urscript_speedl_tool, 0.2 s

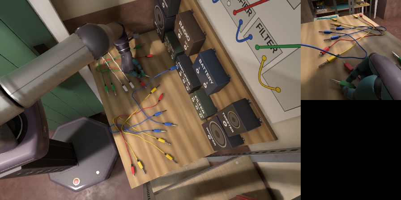R -12 875 420, 63 77 -14, -22 0 -97, 1, tips 17 35 125, 16 58 126, 6 45 63, -10 42 56, -22 42 51. Base. Camera 892, 4 95 30, 100 -4 0

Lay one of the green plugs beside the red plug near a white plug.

speedl(in_tool([0.000, 0.002, 0.006, 0.00, 0.00, 0.00]), a=5)
rq_move(255)
set_thumb([-0.004, -0.040, 0.010])
set_index([-0.006, 0.041, 0.013])
set_middle([0.000, 0.000, 0.000])
set_ring([0.000, 0.000, 0.000])
set_little([0.000, 0.000, 0.000])
set_base([0.000, 0.000, 0.00])
